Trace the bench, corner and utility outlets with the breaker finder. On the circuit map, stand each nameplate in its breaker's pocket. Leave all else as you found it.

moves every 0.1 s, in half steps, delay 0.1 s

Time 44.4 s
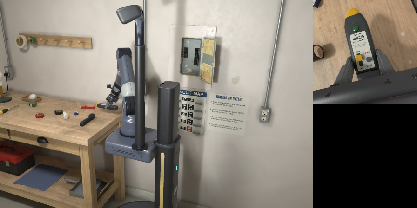C520 R408688748455587520540500591046e450575681

R567384473502538498500
R571382473504540500500
R571380473504540500500
R571380471506540502500
R573382470508540502500
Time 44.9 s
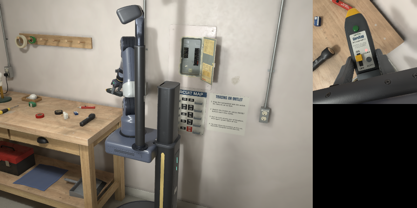C520 R425656741466587536569498572046e460555653

R573384472510540502500
R573382472512542501500
R575382470514542503500
R575384470514542503500
R575382470516544503500
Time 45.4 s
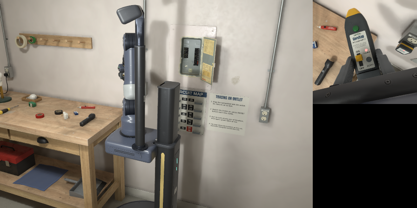C520 R445625733481581555591494540046e467549622

R575384470516544503500
R579382470518544503500
R581382472520544503500
R583382476522546503500
R581384480524546503500
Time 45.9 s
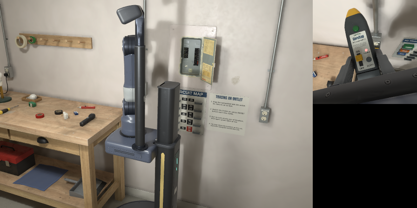C520 R466593724505571571600494499046e468551599

R574398488522542503500
R564414493520536503500
R536452498512520501500
hold
hold
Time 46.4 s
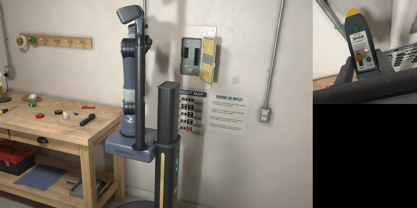C520 R483569721528558577594500465046e467553594

hold
hold
hold
R500500504
R498502504
R498502504
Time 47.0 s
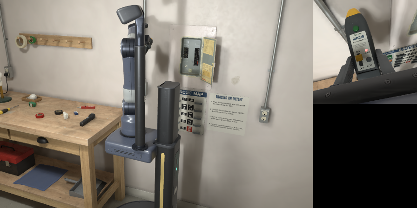C520 R484569721529557577594500465046e467552594

hold
hold
hold
R538514490490504502500
R577530478482506505500
R603540471476506505500
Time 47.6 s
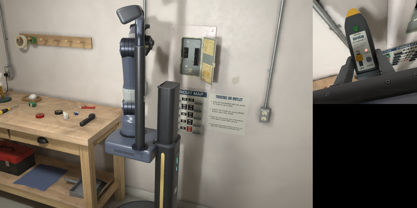C520 R489572720529562573593499464046e466552595

R610544465474506505500
R616546464474504507500
R620546462474502509500
R618546462475500511500
R614544464477498511500
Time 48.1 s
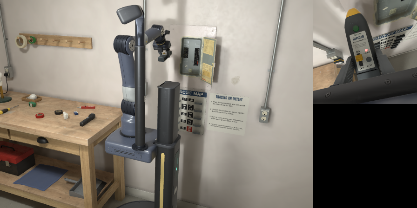C520 R519584710525579556592498462046e459550606

R599536481482496507500
R578524500490496504500
R557512523494498502500
R542502538
R520484531
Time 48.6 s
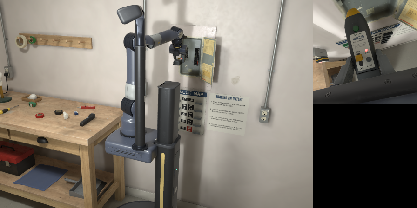C520 R542591710518587547594500465046e470549623

R505466514
R498458502
R498458498
R498458498
R498458500
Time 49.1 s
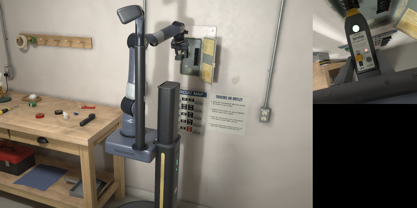C520 R544582712518586547593500464046e474549627

R500460500
R508462498
R533474486
R559488477
R573498472
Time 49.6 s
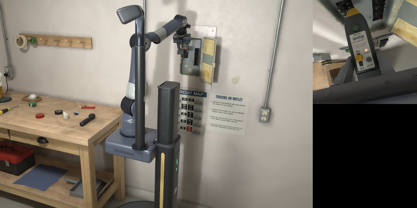C520 R549574711518586547593500464046e478550630

R569506475
R543522484
R514536493
R500542498
R496542498
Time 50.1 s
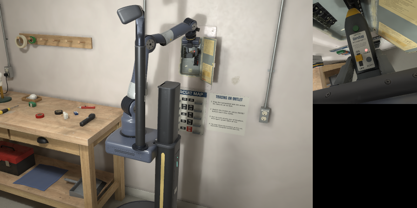C520 R561579706518586547593500464046e484551632

R498544500
R498544500
R498544500
R496542500
R494540500
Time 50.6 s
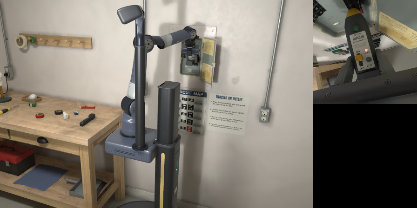C520 R561592706518586547594500465046e482551631

R490536500
R468514502
R444488507
R439474513
R443472521
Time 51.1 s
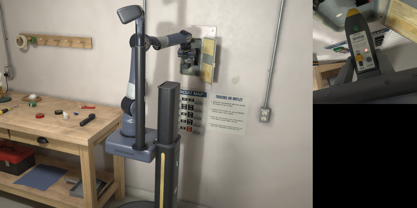C520 R553596707518586547593499464046e477550628

R453470526
R463474528
R477484517
hold
hold
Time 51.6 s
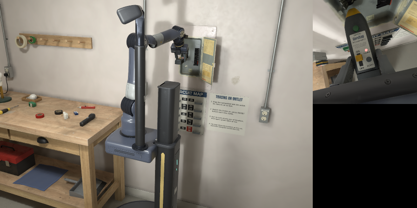C520 R544590713518587547593499464046e474549627

hold
hold
R498486500
R498476500
R498482500
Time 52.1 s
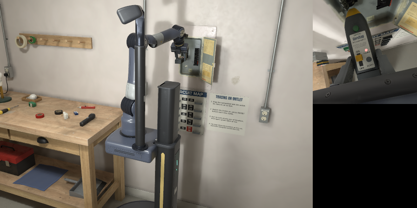C520 R544588713518586547593500464046e474549627

hold
hold
hold
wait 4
R498486498
R498476498
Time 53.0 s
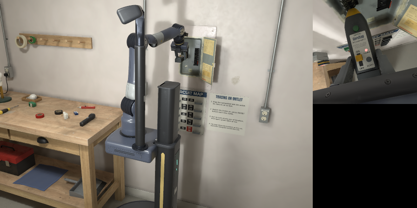C520 R544587713518586547593500464046e474549627

R498480500
hold
hold
hold
R498480500
R498464500
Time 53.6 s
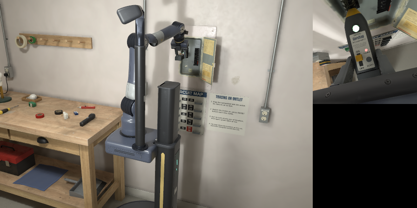C520 R544584713518586547593500464046e474549627

R498474498
hold
R500498500
hold
R496500494
R478504467500498500500
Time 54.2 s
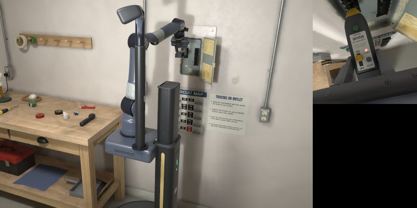C520 R544579713518586547593500464046e475549628

R455514444498492502500
R424538464496480502500
R404568501494468504500
R395582529492462504500
R398582539492462504500
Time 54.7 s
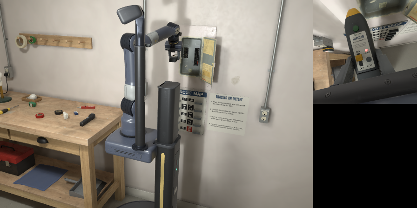C520 R529588706510588547598501478046e466549618

R396584541494460504500
R398582539494460506500
R400582539496462506500
R400582539496462504500
R396584537498462504500
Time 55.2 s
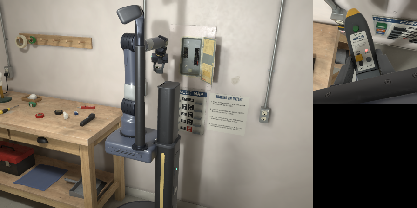C520 R502611716490590542599504514046e466549619

R396586535498462504500
R398584535498464504500
R400582535500466504500
R400584537502466504500
R402582537502468504500
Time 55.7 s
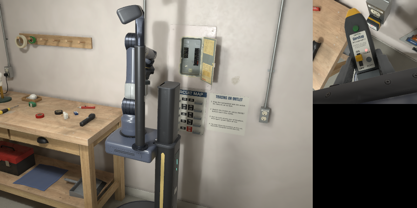C520 R474635726474591534588508547046e470549631

R400586537502468504500
R400584535502468502500
R402582535504470502500
R402584535504470502500
R402586535506472502500
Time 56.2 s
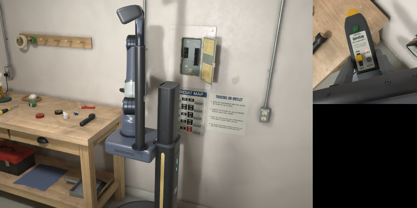C520 R447657735463589526570508571046e467555652

R402584535506472502500
R399586533508472502500
R403584533508474502500
R402586535510474502500
R409584532510476502500
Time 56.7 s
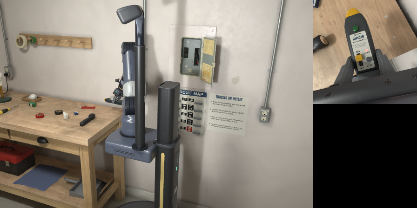C520 R420681744456588519548505588046e456568676

R437584521508482500500
R467576512
R488554505502498502500
R500534502
R504514500
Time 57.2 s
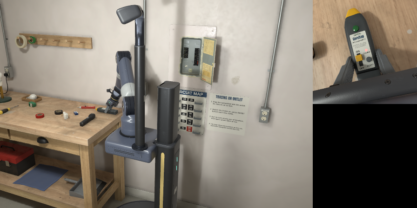C520 R405702749453587518536500593046e447584689

hold
hold
R500502500500500500514
hold
hold
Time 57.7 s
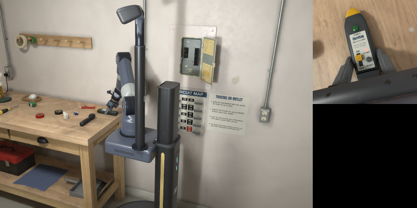C520 R406704749453586518536500593054e447585690

hold
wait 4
R502496498
hold
hold
hold
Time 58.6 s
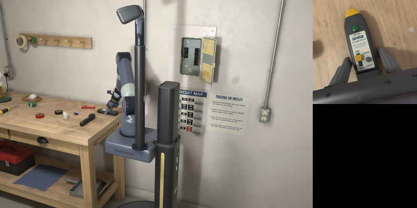C520 R406704749453586518536500593060e447585690

R506458498502506500500
R516420495502516502508
R538410492504536506500
R560420489506554510500
R573430486508564510500
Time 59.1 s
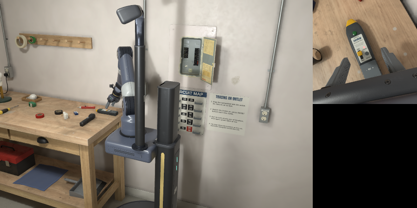C520 R411689748455584529554499584068e450575682

R583438486510568508500
R587442484514566503500
R591440482516566501500
R593440481516564501500
R595440479520564501500
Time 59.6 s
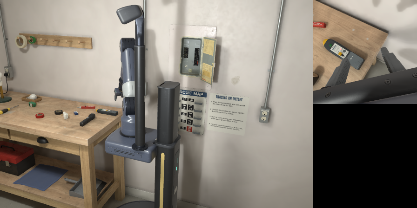C520 R435671744480576561593495536068e457559662

R597438477522564501500
R599436479524562503500
R601440485524562505500
R598452493524556505500
R573484518516538503500
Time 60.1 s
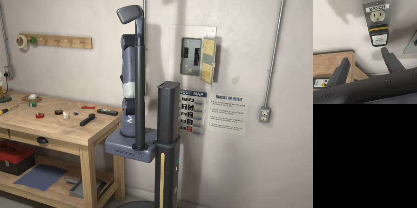C520 R462655739519561577597498477068e461552644

R542516542508518500500
R520520535
R507508514
hold
hold
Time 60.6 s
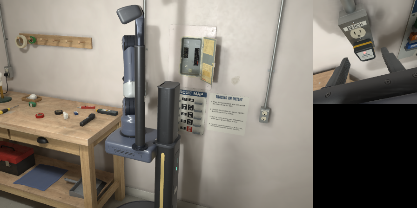C520 R471656745529557577594500465068e462554651

hold
R498500500
hold
R498500500
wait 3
R507514518500500500492
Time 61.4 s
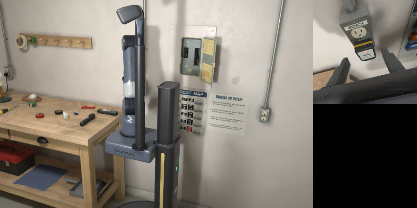C520 R470656745529557577594500465068e462554651

R516526537
R518532543
R516528539
R509516522
R502504506
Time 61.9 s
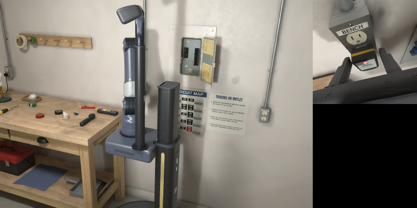C520 R474663754529557577594500465060e462559662

hold
R500500498500500500476
hold
hold
hold
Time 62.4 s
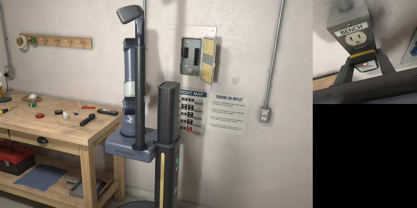C520 R474663754529557577594500465046e462559663

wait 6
R500498498
hold
hold
R495498484
R491498470
R486498457
R481498443
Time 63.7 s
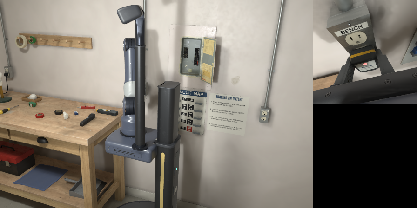C520 R474663754529557577594500465045e462559662

R477500429
R483506433494502500500
R500536428482508499500
R516560417472512497500
R522574409464514498500
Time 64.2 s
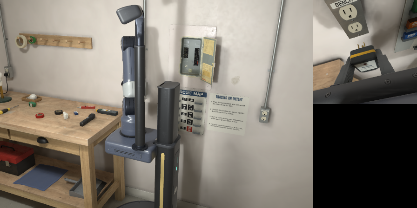C520 R470666736531561573593497463045e460556655

R523576407460514500500
R520566415464512502500
R515550433470508503500
R508530462482504503500
R503510488
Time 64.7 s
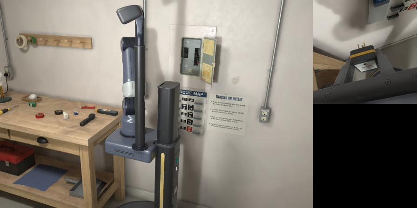C520 R475684714537581546588484456045e459558659

hold
hold
hold
hold
B499499498
B497499491
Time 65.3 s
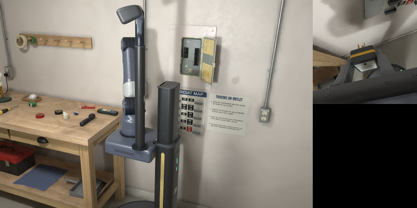C520 R476685713537582544588484456045e459558659

B493499481
B489498470
B486497461
B483496451
B480496443
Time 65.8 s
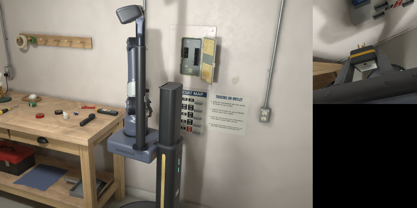C520 R491685712541582540583484447045e468558660

B478496436
B475496429
B474496426
B473495425
B472495421
